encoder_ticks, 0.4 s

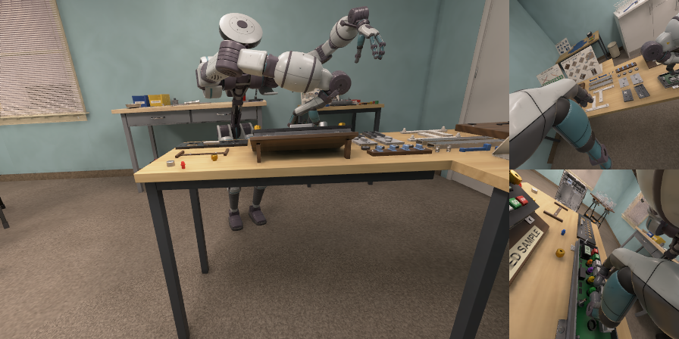R joints 132 -2 -110 68 -62 115 18, 694 103 788, -10 -7 -99, -64 -76 12, 5, tips 24 40 133, 26 75 135, 9 55 84. L joints 86 114 -28 115 107 -68 13, 520 573 1119, 0 0 -100, -100 0 0, 119, tips 22 14 152, 30 -130 154, 6 -130 154. Torso joints 269. Base. Camera 1592 -393 969, -91 27 -31, 30 95 -5
3552,2023,800,2820,1339,3359,2250,5,24,40,133,26,75,135,9,55,84,3029,3350,1728,3356,3267,1276,2197,119,22,14,152,30,-130,154,6,-130,154,269,0,0,2048

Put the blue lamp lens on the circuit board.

3574,2028,791,2830,1359,3358,2248,4,24,41,133,26,76,135,9,54,93,3030,3351,1728,3357,3268,1276,2197,119,22,14,152,30,-130,154,6,-130,154,269,0,0,2048
